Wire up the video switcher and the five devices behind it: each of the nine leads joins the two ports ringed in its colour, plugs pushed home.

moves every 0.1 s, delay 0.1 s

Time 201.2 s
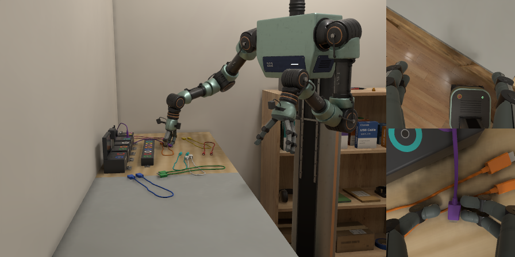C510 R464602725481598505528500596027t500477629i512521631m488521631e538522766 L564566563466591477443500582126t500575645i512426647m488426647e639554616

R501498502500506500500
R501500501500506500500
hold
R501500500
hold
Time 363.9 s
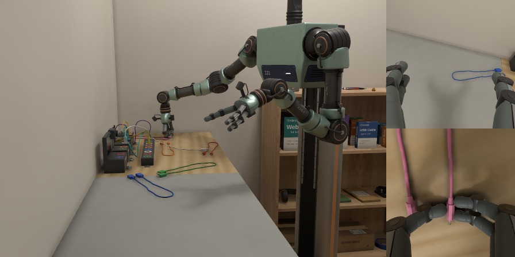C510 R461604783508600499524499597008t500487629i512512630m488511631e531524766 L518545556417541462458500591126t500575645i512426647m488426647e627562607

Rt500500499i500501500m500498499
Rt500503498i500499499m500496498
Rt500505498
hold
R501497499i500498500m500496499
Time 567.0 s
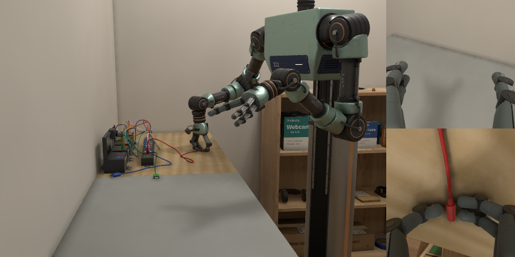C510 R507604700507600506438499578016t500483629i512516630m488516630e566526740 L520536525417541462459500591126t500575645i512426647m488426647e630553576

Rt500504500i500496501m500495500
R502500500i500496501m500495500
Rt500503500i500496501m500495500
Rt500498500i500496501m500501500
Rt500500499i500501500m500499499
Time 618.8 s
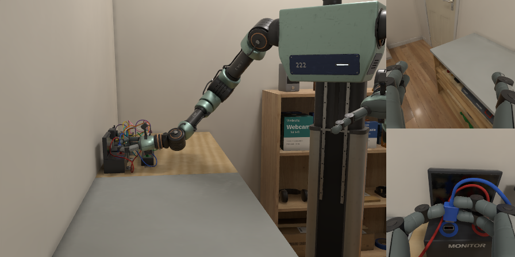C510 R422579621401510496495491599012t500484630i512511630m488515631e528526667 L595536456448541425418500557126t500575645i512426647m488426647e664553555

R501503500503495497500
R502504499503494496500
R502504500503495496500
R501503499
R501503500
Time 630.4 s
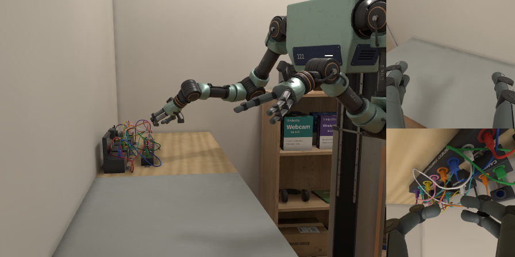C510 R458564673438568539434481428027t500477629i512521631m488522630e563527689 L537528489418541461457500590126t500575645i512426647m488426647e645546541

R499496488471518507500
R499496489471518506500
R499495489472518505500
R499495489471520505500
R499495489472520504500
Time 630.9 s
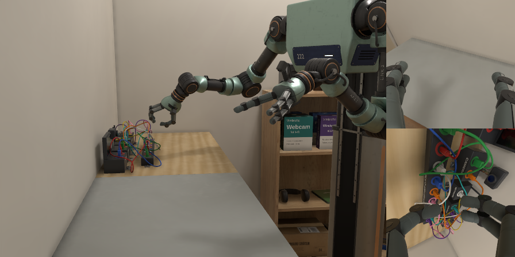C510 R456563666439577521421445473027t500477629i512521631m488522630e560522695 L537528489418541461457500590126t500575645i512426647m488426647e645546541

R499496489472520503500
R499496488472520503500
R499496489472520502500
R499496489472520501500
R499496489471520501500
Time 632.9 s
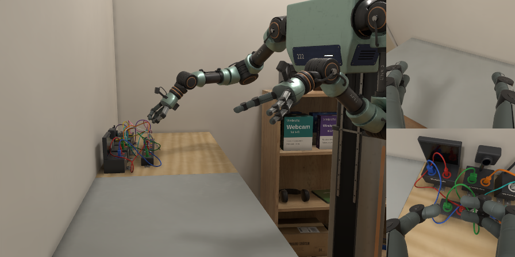C510 R454560653438575476464500593027t500477629i512521631m488522630e559508706 L536528489418541461457500590126t500575645i512426647m488426647e645546541

R506504540504508487500
R507506552504511485500
R508507558504513483500
R508505554504513485500
R507503543503510489500
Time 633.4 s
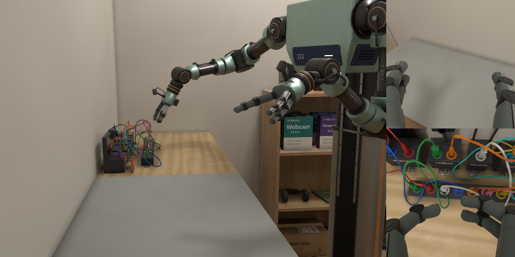C510 R457564680457590492483501599027t500477629i512521631m488522630e555495712 L536528489418541461457500590126t500575645i512426647m488426647e645546541

R505503532502508493500
R504502522501505495500
R503500512
hold
hold
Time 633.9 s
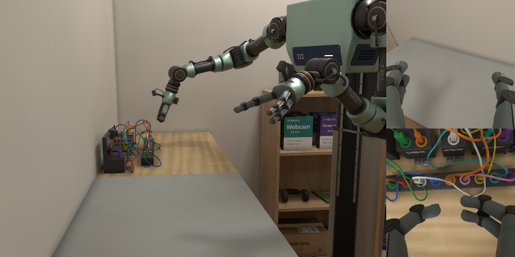C510 R458565690464593497491500600027t500477629i512521631m488522630e554492712 L536528489418541461457500590126t500575645i512426647m488426647e646546541

hold
R499498507
R497498517499499501500
R494499529498498502500
R492499538497497503500
R490499548496498507500
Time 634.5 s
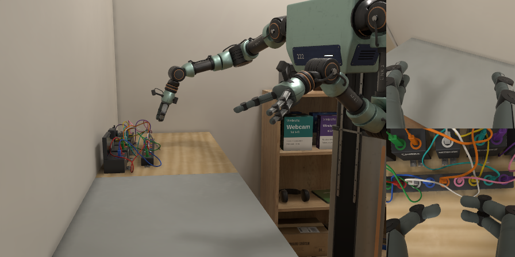C510 R456565699463593494489502599027t500477629i512521631m488522630e554489713 L536528489418541461457500590126t500575645i512426647m488426647e646546541

R489499554496498511500
R488498558498500515500
R488498557499501517500
R490499550501503517500
R492500540502504515500
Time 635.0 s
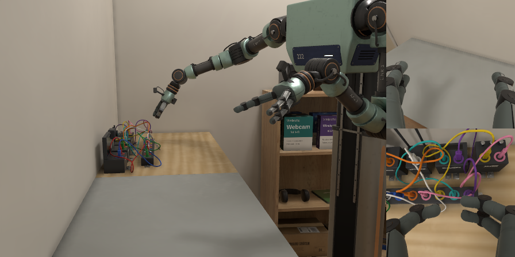C510 R449565727443581489487504599027t500477629i512521631m488522630e555490713 L537528489418541461457500590126t500575645i512426647m488426647e646546541

R494500529503504512500
R497499518502503508500
R499498509502501505500
R501498502501500502500
hold
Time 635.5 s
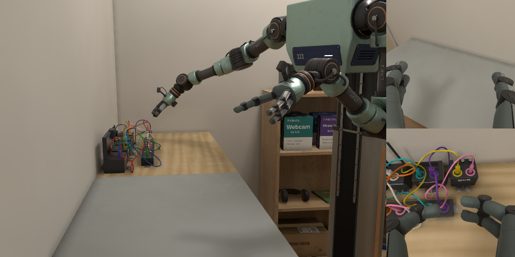C510 R446565739430572495492499600027t500477629i512521631m488522630e555494712 L536528489418541461457500590126t500575645i512426647m488426647e646546541

hold
hold
hold
R506496500499500496500
R511494501497500491500
R517491501496500485500
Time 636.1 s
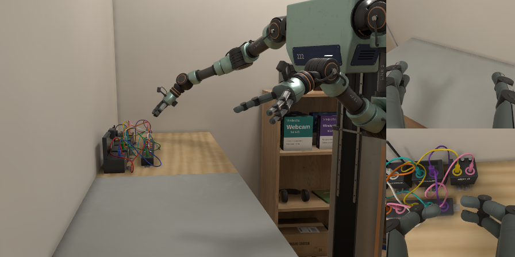C510 R448564739435576493492502600027t500477629i512521631m488522630e554492712 L536528489418541461457500590126t500575645i512426647m488426647e646546541

R522488501496501480500
R529485501496504475500
R533482501496509472500
R535480502497514470500
R534480502500517471500
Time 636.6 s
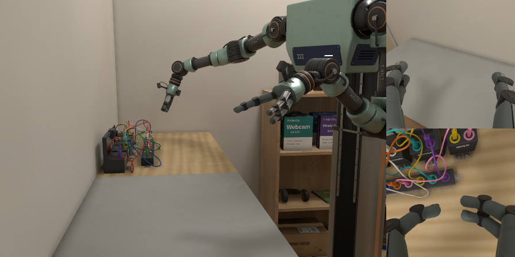C510 R463558741473596492507510599027t500477629i512521631m488522630e550486712 L537528489418541461457500590126t500575645i512426647m488426647e646546541

R527483500502516476500
R520486500503513482500
R514490499503510488500
R510492499502507492500
R506495498501503496500
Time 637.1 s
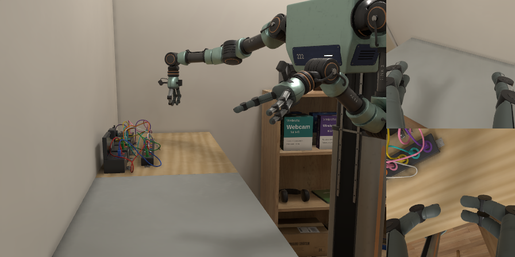C510 R472552741501600499530501595027t500477629i512521631m488522630e544487707 L536528489418541461457500590126t500575645i512426647m488426647e646546541

hold
R502499499
R502498500500500500500
hold
hold
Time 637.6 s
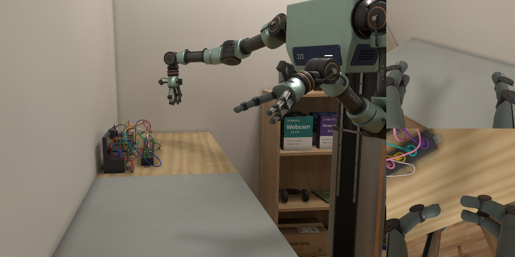C510 R473551741503600499531500595027t500477629i512521631m488522630e543487707 L536528489418541461457500590126t500575645i512426647m488426647e646546541

hold
hold
hold
hold
hold
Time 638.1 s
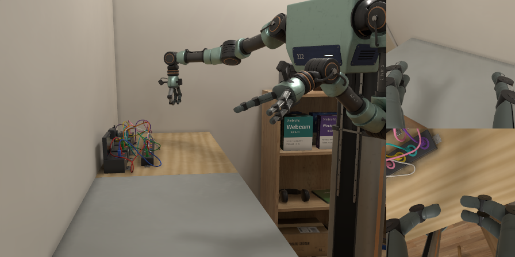C510 R473551741503600499531500595027t500477629i512521631m488522630e543487707 L536528489418541461457500590126t500575645i512426647m488426647e646546541

hold
hold
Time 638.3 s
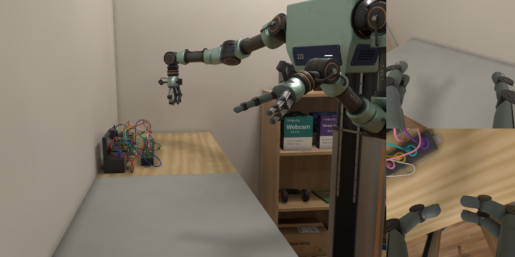C510 R473551741503600499531500595027t500477629i512521631m488522630e543487707 L536528489418541461457500590126t500575645i512426647m488426647e646546541

R502499499
done
